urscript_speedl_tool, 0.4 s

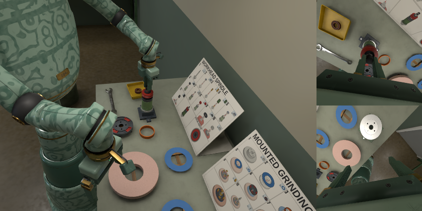R -109 532 296, 0 100 0, -39 0 -92, 110. L -16 624 838, 0 100 1, 59 1 -81, 20. Base. Camera 811, 4 67 75, 100 -6 0

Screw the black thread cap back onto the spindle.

speedl(in_tool([0.000, 0.000, 0.000, 0.00, 0.00, 0.00]), a=5) # right
rq_move(0) # right
speedl(in_tool([0.000, 0.000, 0.018, 0.00, 0.00, 0.00]), a=5) # left
rq_move(255) # left
set_base([0.000, 0.000, 0.000])
